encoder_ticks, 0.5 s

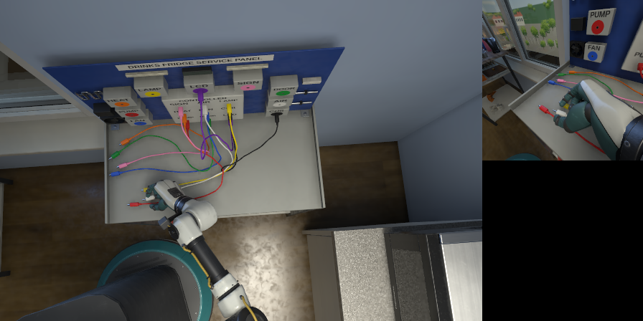R joints -23 48 115 78 -37 9, 358 -257 53, 1 66 -75, 100 7 7, 10, tips 16 29 124, 15 65 125, 6 43 74, -10 40 66, -22 39 59. Torso joints 440. Base. Camera 185 -498 1270, 17 -5 -98, -30 -95 0
1786,2597,3362,2937,1630,2149,10,16,29,124,15,65,125,6,43,74,-10,40,66,-22,39,59,440,0,0,2048

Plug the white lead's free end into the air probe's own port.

1757,2545,3364,2852,1680,2219,10,16,29,124,15,65,125,6,43,74,-10,40,65,-21,39,59,440,0,0,2048
